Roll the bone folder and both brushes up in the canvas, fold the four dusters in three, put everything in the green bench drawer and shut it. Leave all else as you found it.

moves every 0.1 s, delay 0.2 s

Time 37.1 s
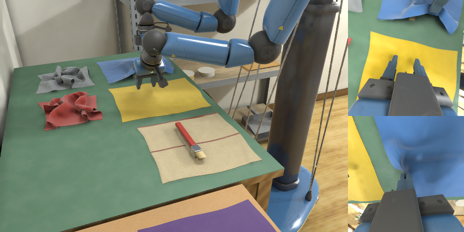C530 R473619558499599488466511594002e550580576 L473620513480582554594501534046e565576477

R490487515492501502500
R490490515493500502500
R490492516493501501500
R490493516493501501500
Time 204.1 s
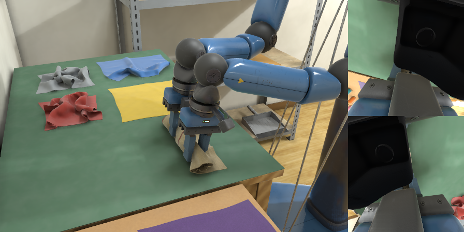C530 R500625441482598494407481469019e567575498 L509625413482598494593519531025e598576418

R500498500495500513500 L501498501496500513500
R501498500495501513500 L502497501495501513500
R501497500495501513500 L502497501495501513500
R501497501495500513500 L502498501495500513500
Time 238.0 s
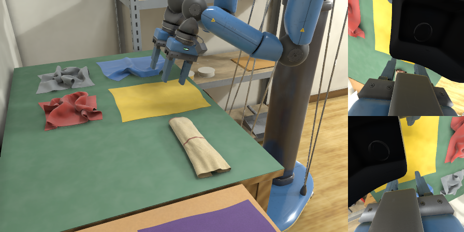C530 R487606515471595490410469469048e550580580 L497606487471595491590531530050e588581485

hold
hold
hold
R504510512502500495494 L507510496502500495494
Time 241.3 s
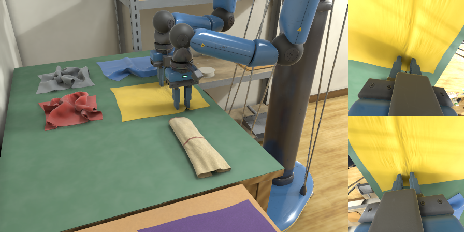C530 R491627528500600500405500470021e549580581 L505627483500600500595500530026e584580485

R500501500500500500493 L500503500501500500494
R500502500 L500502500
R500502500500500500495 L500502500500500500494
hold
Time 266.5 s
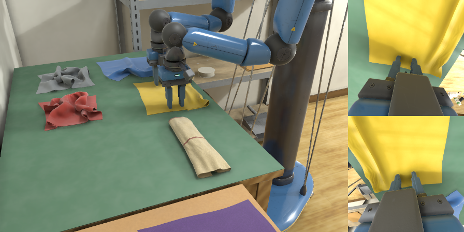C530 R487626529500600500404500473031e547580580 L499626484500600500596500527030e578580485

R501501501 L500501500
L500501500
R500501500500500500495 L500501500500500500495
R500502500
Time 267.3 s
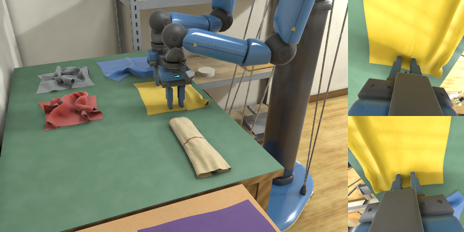C530 R488627529500600500404500473026e548580580 L499627484500600500596500527025e578580485

R499503500499500500496 L500502500500500500496
hold
R499502500500500501493 L500501500500500500495
L500502500
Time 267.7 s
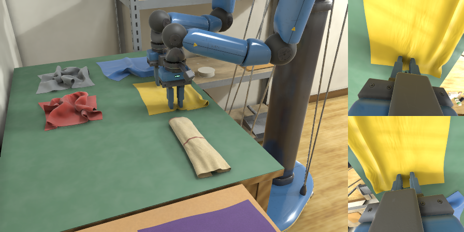C530 R488627529500600500404500473022e548580580 L499627484500600500596500527022e578580485

hold
hold
R500503500 L500502500500500499496
hold
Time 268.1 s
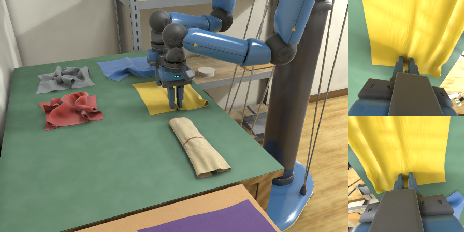C530 R488627529500600500404500473016e548580580 L499627484500600500596500527017e579580485

R499503500500500500484 L500502500500500500493
L500502500501500500493
hold
R500502500 L500502500500500500500
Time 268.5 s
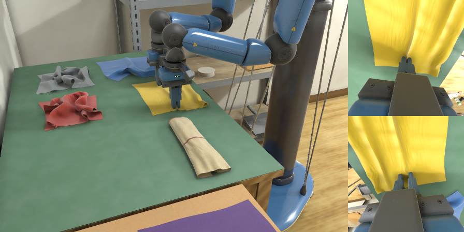C530 R488627529500600500404500473016e548580580 L500627484500600500596500527003e578580485

hold
hold
R499503500
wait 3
L500503500
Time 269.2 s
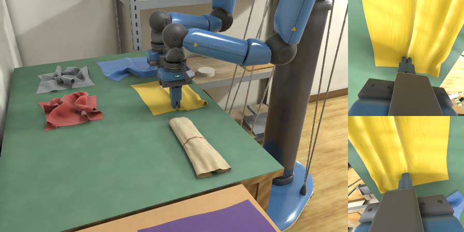C530 R488627529500600500404500473000e548580580 L500627484500600500596500527003e579580485

hold
hold
R500502500
L500502500
R499503500
hold
L500503500
hold
hold
L500502500
hold
hold
L500503500
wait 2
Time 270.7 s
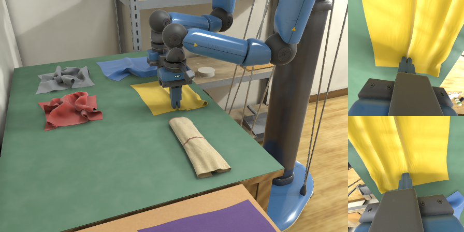C530 R488627529500600500404500473000e548580580 L499627484500600500596500527003e579580485

hold
L500502500
hold
hold
L500503500
hold
hold
hold
L500502500
hold
hold
L500503500
hold
hold
hold
L500502500
hold
hold
L500503500
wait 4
L500502500
hold
hold
L500503500
hold
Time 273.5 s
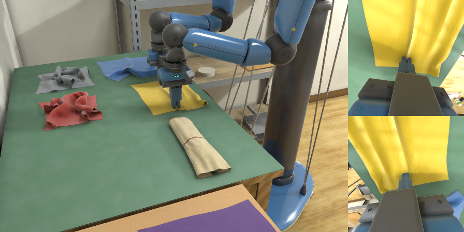C530 R488627529500600500404500473000e548580580 L499627484500600500596500527003e579580485

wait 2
R498497499501498498500
R496493499501497497511
R495495498501498498500
R497498498500499499521
R498500499500500500500
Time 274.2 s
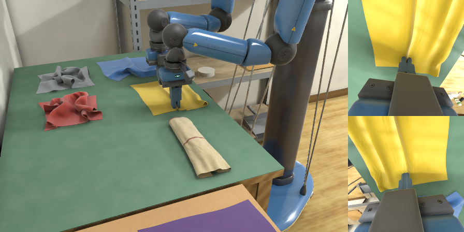C530 R487625528502600501404502471000e546580579 L499627484500600500596500527003e579580485

R497500499500500500511
hold
hold
R499501500
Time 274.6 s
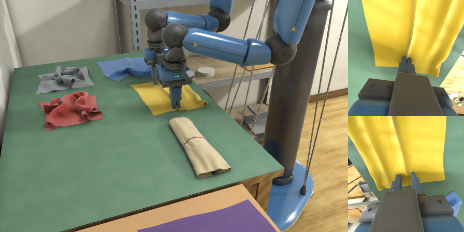C530 R486625528503600501405503470032e545580578 L499627484500600500596500527003e579580485

R499503500
R499505500
R500505500
R500503500
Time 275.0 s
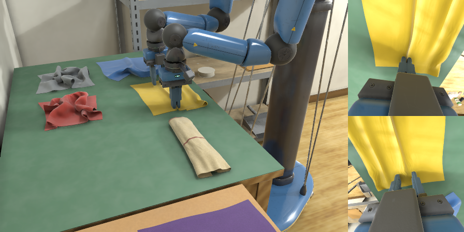C530 R485625528503600501405503470032e544580577 L499627484500600500596500527003e579580485

hold
hold
R500501500
R500502500
hold
R500503500
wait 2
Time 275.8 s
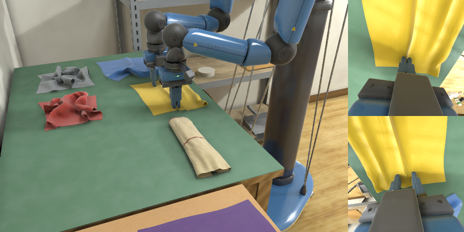C530 R485627528503600501405503470031e545580578 L499627484500600500596500527003e579580485

R500503500500500500495
hold
R500502500
hold
R500503500500500499490
hold
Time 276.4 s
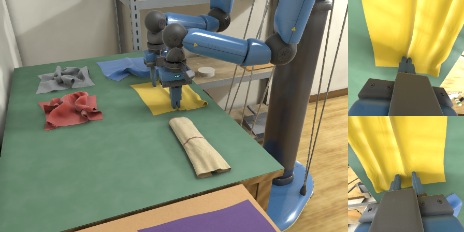C530 R485627528502600501405502470031e545580578 L499627484500600500596500527003e579580485

R500503500500500500506
hold
hold
hold
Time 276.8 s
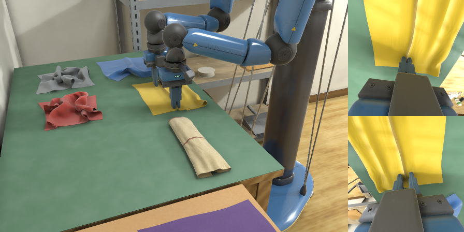C530 R485627528503600501405503470019e545580578 L499627484500600500596500527003e579580485

R500502500
hold
R500503500500500499495
hold
hold
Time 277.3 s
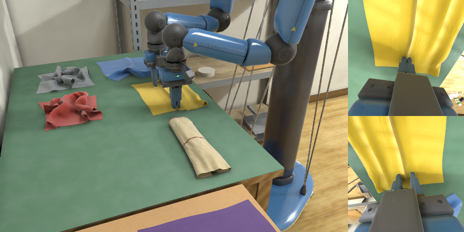C530 R485627528503600501405503470025e545580578 L499627484500600500596500527003e579580485

hold
hold
hold
R500503500500500500496
hold
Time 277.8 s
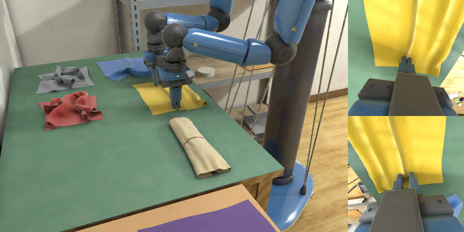C530 R485627528503600501405503470020e545580578 L499627484500600500596500527003e579580485

hold
hold
R500503500500500500496
hold
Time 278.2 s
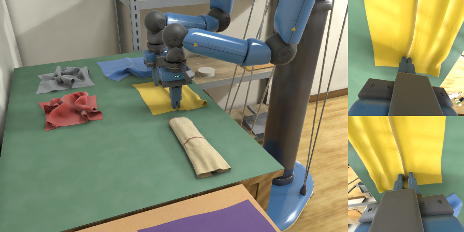C530 R486627528503600501405503470016e545580578 L499627484500600500596500527003e579580485

hold
R499503500
R499503500500500500494
R499503500500500500493
hold
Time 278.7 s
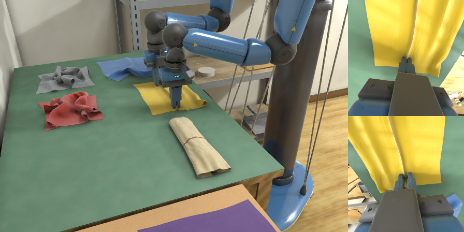C530 R486627528503600501405503470007e545580578 L499627484500600500596500527003e579580485

hold
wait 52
R501494501500500501500 L501494500500500500500
R503486501499500503500 L503486501500499501500
R505482502499500504495 L505482501500498503495
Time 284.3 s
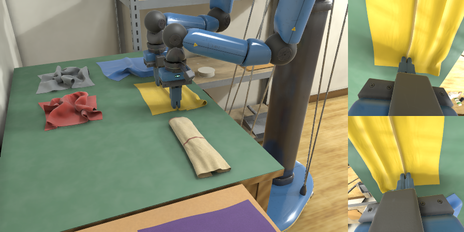C530 R486627528503600501405503470003e545580578 L500627484500600500596500527003e579580485

R507482503499500504500 L507482501499498503500
R507483502499501504500 L508482502499499502500
R507484503499501504500 L507483502499499503500
R508485503498500504500 L508485502499499504500
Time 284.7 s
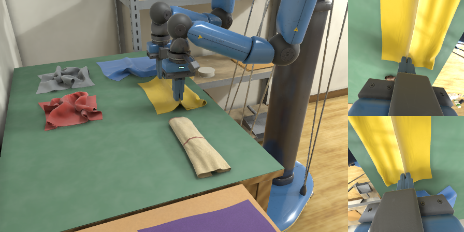C530 R487620529498600500405498470003e547580580 L501620484497600499596503529003e581580485

R509485503498500504500 L509485503499500504500
R511485505499500505500 L511485503498500504500
R512486505499500505500 L513486503498500504500
R513487505499500504500 L513487503499500504500
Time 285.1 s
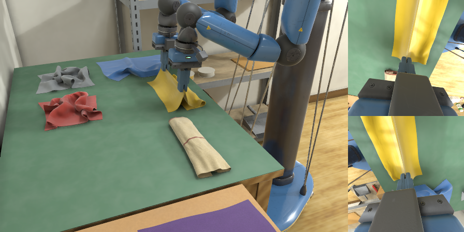C530 R491612530490599497405490471002e551581583 L505612486490599497595510530003e586581485

R513488505499500504500 L514489504499500504500
R514491505499500504500 L514491504498500504500
R514492506499500503500 L514492504498500503500
R515492506499500503500 L516492504499500502500
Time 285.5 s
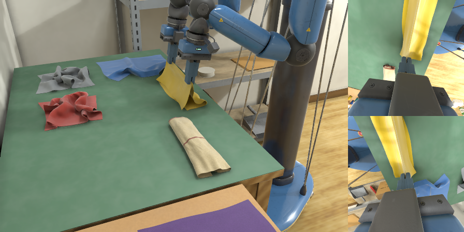C530 R497606532484599495406483471002e556581588 L512607487484599495594517530003e593581485

R516493506499500503500 L517493504499500503500
R516495506500500503500 L517494504499500503500
R516496506500500503500 L516496505499500502500
R510498504 L510498503499500501500
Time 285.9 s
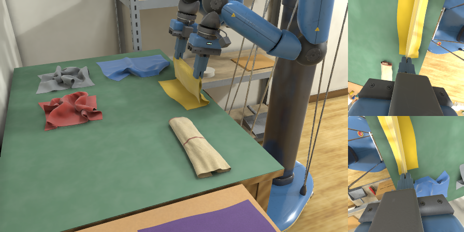C530 R504603534479598493407478471002e561580594 L518603489479598494593522529003e601580484

hold
R499500501
hold
hold
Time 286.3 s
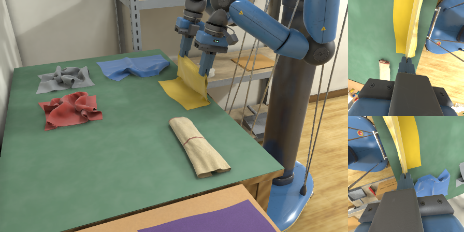C530 R508602535477597493407476471002e564580598 L522602491477597493593524529003e606580483

L501500499
hold
hold
hold
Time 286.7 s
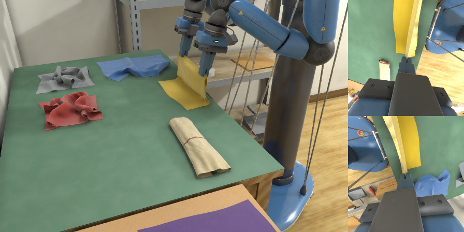C530 R508602535477597493407476471002e564580598 L522602490478597494593523529003e606580483

hold
hold
hold
hold
hold
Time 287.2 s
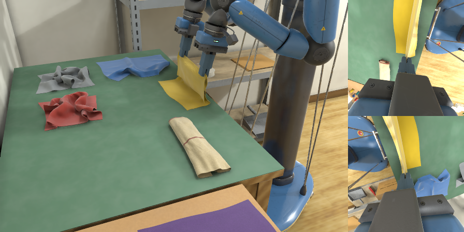C530 R508602535477597493407476471002e564580598 L522602490478597494593523529003e606580483

hold
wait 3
R500506501501500499500 L500506499500499499500
R499511501501500497500 L500512498500499498500
R497512500501500497500 L498513498500500497500
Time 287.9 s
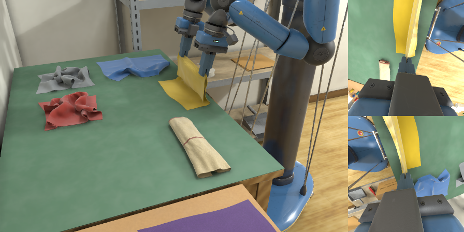C530 R508602535477597493407476471002e564580598 L522602490478597494593523529003e606580483

R495511499501500497500 L497511498500500497500
R493509499502500497500 L494509497500499496500
R491508498502500497500 L491508496501500496500
R489508497501500497500 L489508495501500497500
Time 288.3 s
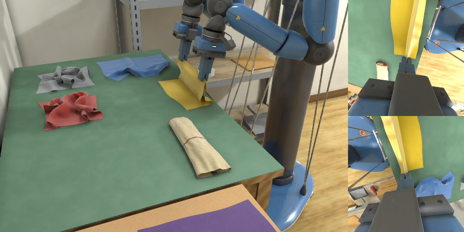C530 R507607535481598494406480470002e563580597 L521607490481598494593520529003e606580483

R488508497501500497500 L489508495501500497500
R488508498502501497500 L489507495501500496500
R488507497502501497500 L489507495500500496500
R489508497502500497500 L489508495500499497500
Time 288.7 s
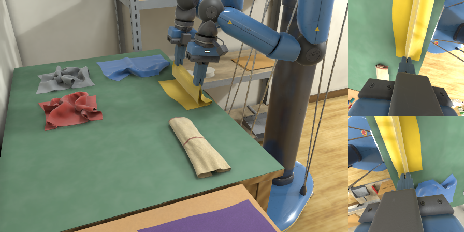C530 R503610534486599495406485470002e561580592 L518610489485599496594516530003e600580484

R490508498501500496500 L491508496501499497500
R490508498501500496500 L491508496501500496500
R490508498502500497500 L491508496501500496500
R491508498502500497500 L491508496501500496500
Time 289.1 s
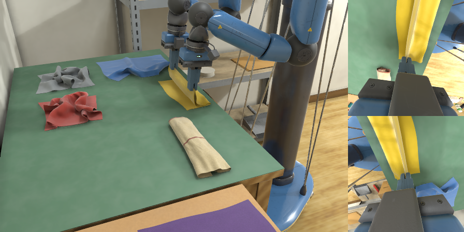C530 R498613532491600497405491470002e557581588 L513613487491600497595510531003e594581485

R491508498502500496500 L491508496500500496500
R491508498502500496500 L491508496500500496500
R490508498501500497500 L491508496501500496500
R490508498501500496500 L491508496501500496500
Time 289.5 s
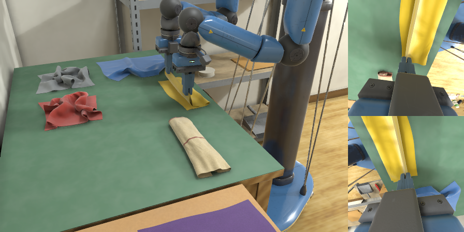C530 R494617531497600499405497470002e553581584 L509617486496600499595504530003e587581485

R491509498502500496500 L492509496501500496500
R491509498502500496500 L492509496501500496500
R491508498502500495500 L491508496501500495500
R491508498502500495500 L491508496501500495500
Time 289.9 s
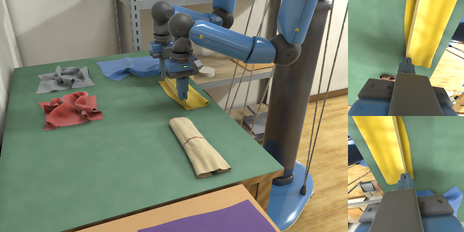C530 R491620530502600500405502470002e548580580 L505620485502600500595498530003e581580485

R492508498502500496500 L492508497501500496500
R494505499 L495505498501500497500
hold
hold
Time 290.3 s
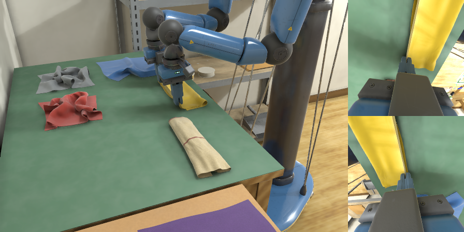C530 R487624529509600503405510470002e543579576 L501624484509600503595491530003e575579484

L501500499
R500500501500501500510 L500501499500500500510
R498501500500501501507 L498501499499500501507
R496502499500500502516 L497502498499500502516
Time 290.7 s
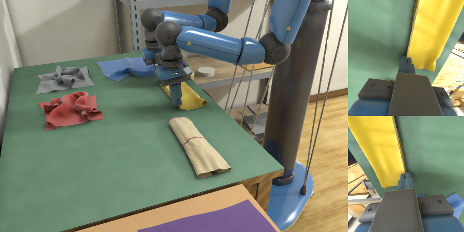C530 R487624529510600503405510470002e542579576 L501624484510599503595490530003e574579484

R495502499499500502500 L496502498499500503500
R495502499499500503519 L496502499499500504512
R493501498499500504500 L493501498498500504500
R490501496499500505500 L490501497498500505506
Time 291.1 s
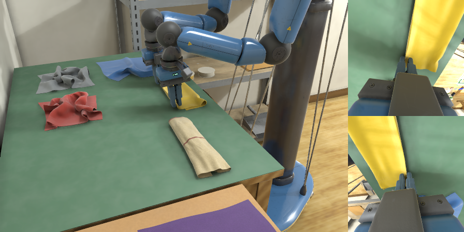C530 R486625528508600502405508470008e543579576 L500625483508600502595492530009e574579484

R488501496499500505500 L488500497499500505500
R489500496499500504503 L489500496499500503500
R489499496498500503500 L488500496499500503500
R489499497499500502500 L490499496499500503500
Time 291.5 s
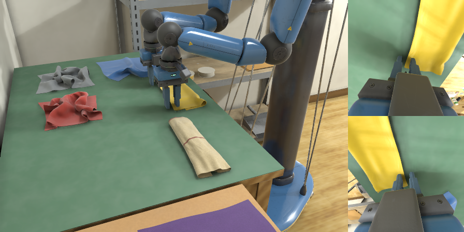C530 R481625527501600501404501470021e543579576 L496625482500600500595500530023e575579484

L494499498
R498500499
R500500500
L500499500
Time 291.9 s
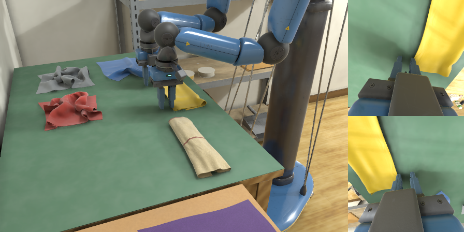C530 R477625526498600499404498470024e541579575 L492625481497600499595504530023e573579484

hold
hold
R492491497499500502503 L491491497500500501504
R483482493499500503505 L482482494499500502506
R478479491499500504500 L477480494499500503500
